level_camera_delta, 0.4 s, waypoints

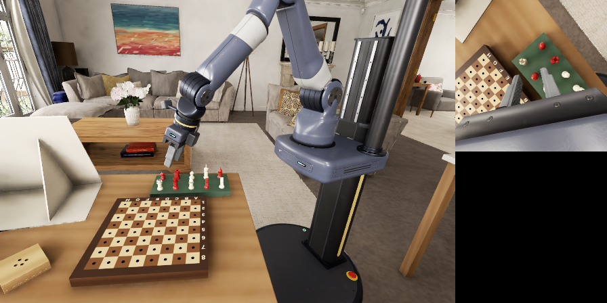R -153 284 605, -36 93 12, 30 -1 95, 36. Base. Camera 1182, 1 39 92, 100 -4 0

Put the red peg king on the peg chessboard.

R500571500499498501500 B500500500
